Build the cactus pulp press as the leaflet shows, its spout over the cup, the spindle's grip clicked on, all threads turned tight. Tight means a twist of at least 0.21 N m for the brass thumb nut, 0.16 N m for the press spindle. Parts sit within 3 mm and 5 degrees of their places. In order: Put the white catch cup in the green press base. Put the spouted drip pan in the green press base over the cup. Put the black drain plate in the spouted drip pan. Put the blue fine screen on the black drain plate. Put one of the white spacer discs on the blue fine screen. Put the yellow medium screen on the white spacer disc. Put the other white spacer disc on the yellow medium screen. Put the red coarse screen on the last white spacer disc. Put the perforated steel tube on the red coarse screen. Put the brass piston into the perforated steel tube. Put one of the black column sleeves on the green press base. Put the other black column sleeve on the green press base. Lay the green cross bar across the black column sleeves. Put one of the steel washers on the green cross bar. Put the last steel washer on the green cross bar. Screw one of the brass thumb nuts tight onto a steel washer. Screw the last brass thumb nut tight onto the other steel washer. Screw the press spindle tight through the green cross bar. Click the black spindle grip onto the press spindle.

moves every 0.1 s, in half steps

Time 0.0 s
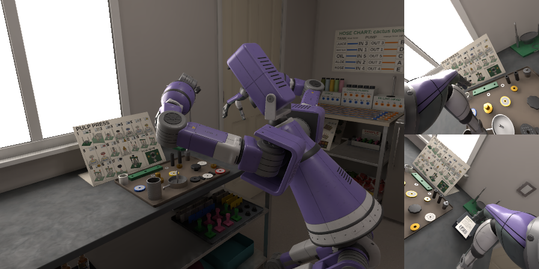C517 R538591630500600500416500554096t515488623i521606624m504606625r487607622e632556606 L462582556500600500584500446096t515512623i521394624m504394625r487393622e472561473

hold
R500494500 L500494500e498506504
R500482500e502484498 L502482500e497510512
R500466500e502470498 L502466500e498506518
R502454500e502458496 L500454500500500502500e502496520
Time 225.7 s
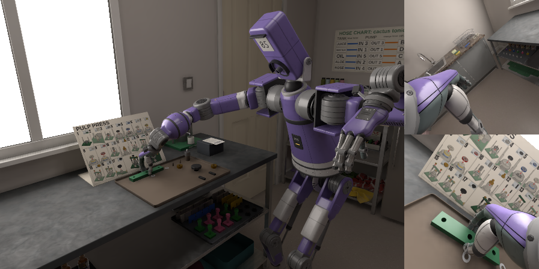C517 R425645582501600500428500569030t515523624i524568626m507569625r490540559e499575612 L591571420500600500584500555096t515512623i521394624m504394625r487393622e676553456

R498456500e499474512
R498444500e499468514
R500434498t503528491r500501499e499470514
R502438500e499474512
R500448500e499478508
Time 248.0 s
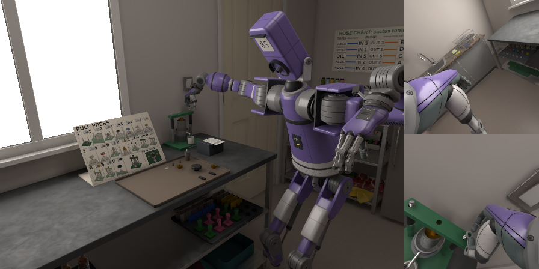C517 R477594717500600500433500574005t517532607i518560608m506544567r490542560e562559671 L591571420500600500584500555096t515512623i521394624m504394625r487393622e676553456

R498518500
R498520500
R498516500
hold
hold
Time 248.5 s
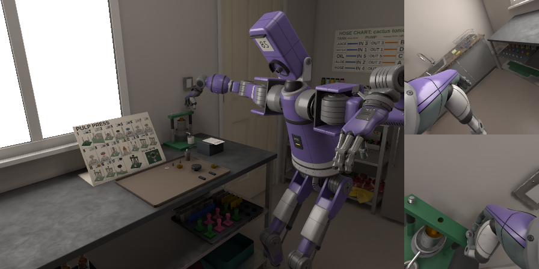C517 R476598717500600500433500574005t517532607i518560608m506544567r490541560e563560671 L591571420500600500584500555096t515512623i521394624m504394625r487393622e676553456

hold
R500506500
R500512500
R500512500
R502508500
hold
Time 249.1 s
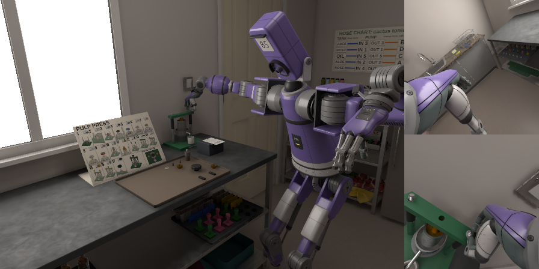C517 R476600717500600500433500574005t517532607i518560608m506544567r490541560e563560671 L591571420500600500584500555096t515512623i521394624m504394625r487393622e676553456

R500502500
hold
hold
Ri500497499m500500501
Ri500499500m500500501
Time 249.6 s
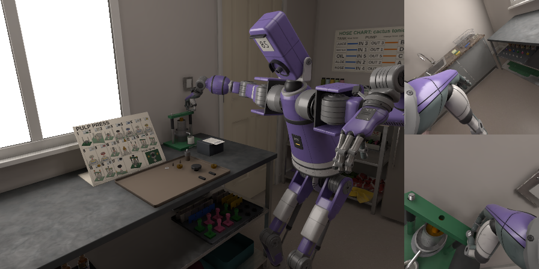C517 R477600717500600500433500574005t517532607i518560608m506544567r490541560e563560671 L591571420500600500584500555096t515512623i521394624m504394625r487393622e676553456

Rt500499500i500501500m500500499
Rt500498500i500502500m500500499
Rt500497500
Rt500496500i499506500m500500503r500500502
Rm500500505r500499504
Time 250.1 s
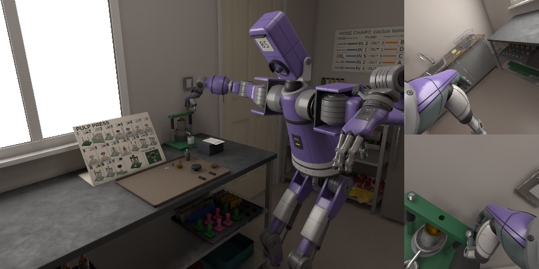C517 R477600717500600500433500574008t517530607i518562608m506544567r490541560e563560671 L591571420500600500584500555096t515512623i521394624m504394625r487393622e676553456

hold
R500496500
R500478500
R500460498500498500500m500500501r500500501e496500498
R499446490500496500500m500500502
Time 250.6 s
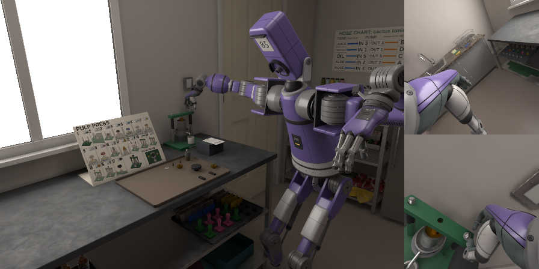C517 R477596717500600500433500574013t517527607i517567608m506544572r490540564e562560671 L591571420500600500584500555096t515512623i521394624m504394625r487393622e676553455

R496442478500494500500t500497500i500503500r500500502
R487458455500488500500
R481484432500480500500m500500501
R477498412500474498500
R476502400500472498500
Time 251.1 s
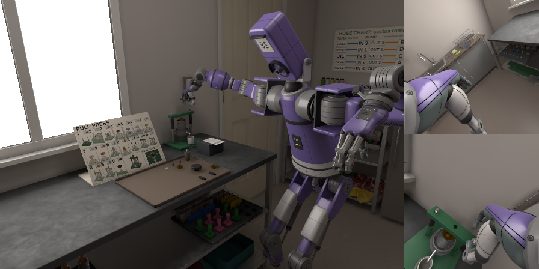C517 R473588702500600500423500564017t517524607i517570608m506543574r490540566e563559671 L591570420500600500584500555096t515512623i521394624m504394625r487393622e676553455

R473508398500472500500
R473516396498470500500e498508500
R474524400498470500500e492512499
R474530402498472500500
R476542402498472500500
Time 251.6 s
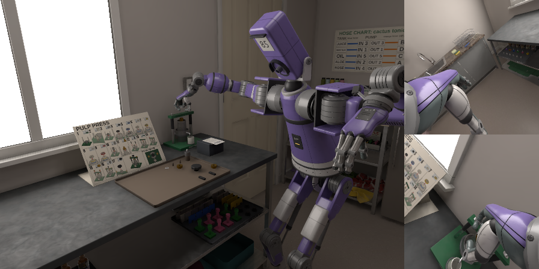C517 R466593676500600501409500542017t517524607i517570608m506543574r490540566e562560671 L591571420500600500584500555096t515512623i521394624m504394625r487393622e676553456

R476546406498474500500
R476552408500474500500
R476554408500474500500
R477554410498474500500
R477552412498474500500e463504492
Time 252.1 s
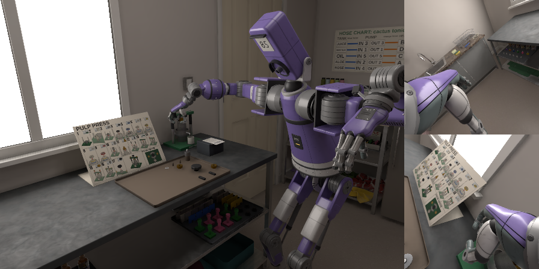C517 R460606652500600500402500519017t517524607i517570608m506543574r490540566e556559670 L591571420500600500584500555096t515512623i521394624m504394625r487393622e676553455

R476552408500474500500e455504489
R477550410500474500500e452500487
R477554410498474500500
R477554410498474500500
R477552410500474500500
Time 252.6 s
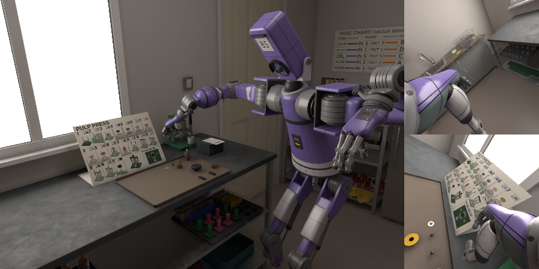C517 R454620627500600500400500495017t517524607i517570608m506543574r490540566e542559666 L591571420500600500584500555096t515512623i521394624m504394625r487393622e676552456

R477550414500476500500
R479550416500476502500
R482544425498478502500
R485536437498482500500
R487528453500486500500
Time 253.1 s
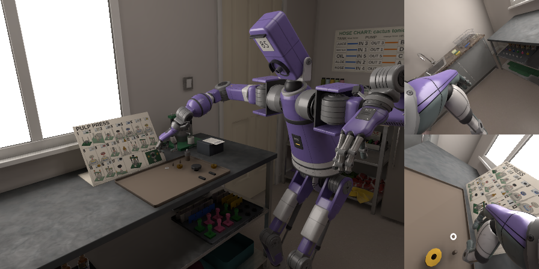C517 R448632606500600500403500475017t517524607i517570608m506543574r490540566e528560657 L591571420500600500584500555096t515512623i521394624m504394625r487393622e676552456

R491518469500492500500
R496510480500496502500
R499504492500498502500
R500502498
hold
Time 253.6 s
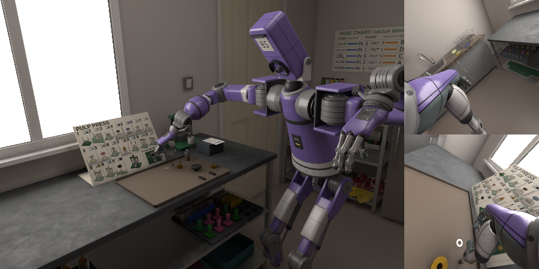C517 R447635602500600500405500470017t517524607i517570608m506543574r490540566e524560655 L591571420500600500584500555096t515512623i521394624m504394625r487393622e676552456

hold
hold
R500518500
R502538500
R502552500500500498500
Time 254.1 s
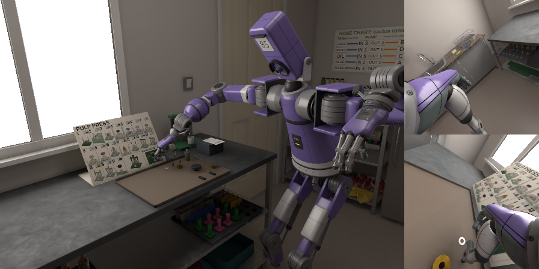C517 R447640602500600500405500470017t517524607i517570608m506543574r490540566e523561654 L591571420500600500584500555096t515512623i521394624m504394625r487393622e676553456

R500554500
R500550500
R500540500
R500526498
R500516500
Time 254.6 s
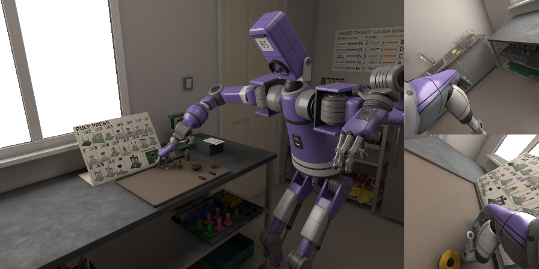C517 R447651601501600500405501470017t517524607i517570608m506543574r490540566e520564651 L591571420500600500584500555096t515512623i521394624m504394625r487393622e676553456

R500508500
hold
Rt499500500
hold
Rt500503500i500498501
Rt500505500i500496501
hold
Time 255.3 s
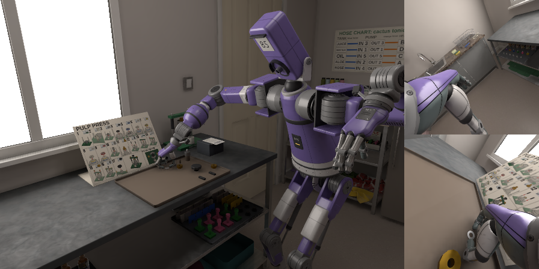C517 R447651601500600500405500470013t517527607i517567608m506543574r490540566e520564651 L591571420500600500584500555096t515512623i521394624m504394625r487393622e676552456

R500504502500500500500i500495500
Ri500495500
Rt500501500
R502502500t500502500i500496501
Rt500503500i500496501
Rt500504500i500496500
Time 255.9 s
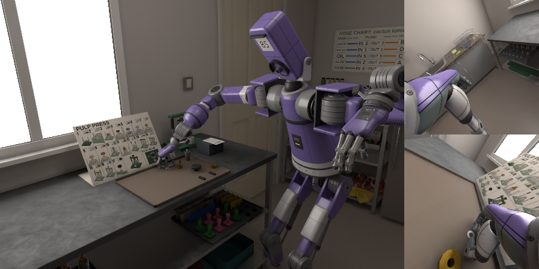C517 R447651601500600500405500470006t517531607i518560608m506543574r490540566e520564651 L591571420500600500584500555096t515512623i521394624m504394625r487393622e676552456

Rt500501500i500499500
Rt501502499i501498499m500500499r500500499
Rt501503498i501496498m500500497r500500497
hold
Rt500504498i500495498m500500497r500500497
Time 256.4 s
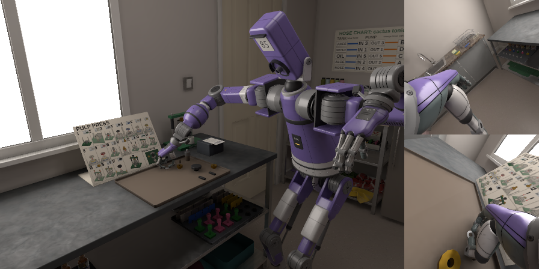C517 R447651602500600500405500470005t517532607i518560608m507544571r490540563e520564651 L591571420500600500584500555096t515512623i521394624m504394625r487393622e676552456

Rm500500497r500500497
Rm500500497
Rt501504498i501495498m500500497r500500497
hold
R502496500m500500497r500501498
